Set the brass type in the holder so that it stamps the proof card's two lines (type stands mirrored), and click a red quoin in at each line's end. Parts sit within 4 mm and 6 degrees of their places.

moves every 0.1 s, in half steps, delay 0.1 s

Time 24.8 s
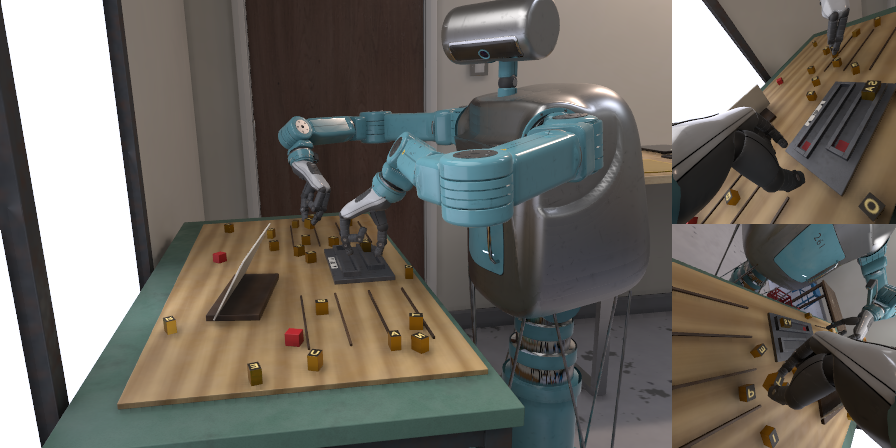C514 R480577593475596486578511439008t515531624i516563625m506545563e521528658 L508577518505599514594500465027t515483625i515425626m506456574e550531428

R554500431501418503500 L512500380492530504500
R550500438501426503500 L516500381492530504500
R542502448501436503500 L519500382492528504500
R529504463501456503500 L524500382492528504500
R518508478500474500500 L528500381492530504500
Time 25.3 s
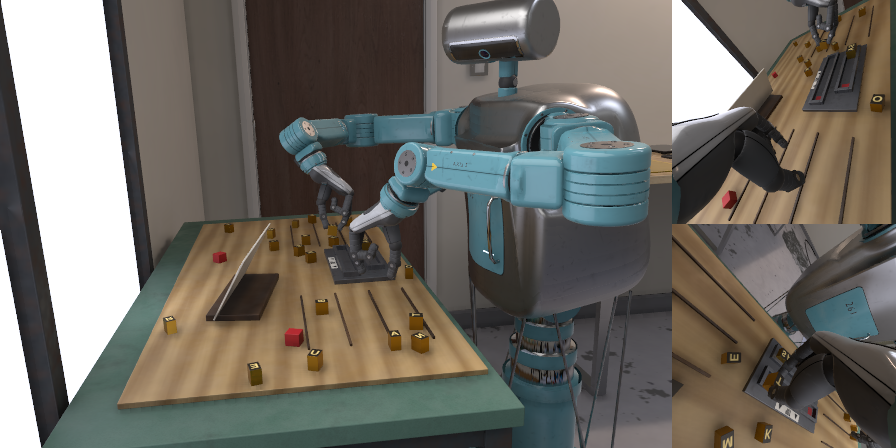C514 R493577577486596474599514497008t515531624i516563625m506545563e512529645 L511577489505600508583500444027t515483625i515424626m506456574e576528417

R509508490500486500500 L531502384492530504500
R504504495500494500500 L535504387492530504500
R501502496500498500500 L533510397494528504500
L531518411496524505500
R500500500 L524518438497518503500
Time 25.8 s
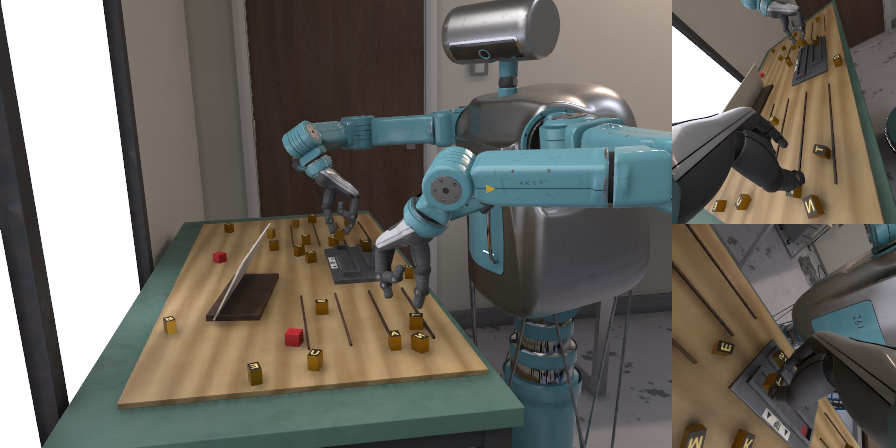C514 R496579574489596473598515511008t515531624i516563625m506545563e511530642 L520578459502600502566500425027t515483625i515424626m506456574e600526415

L514514463497512501500
L506508481
L505504491498502499500e503506499
Rt502511497e499492502 L503502497e502508501
hold
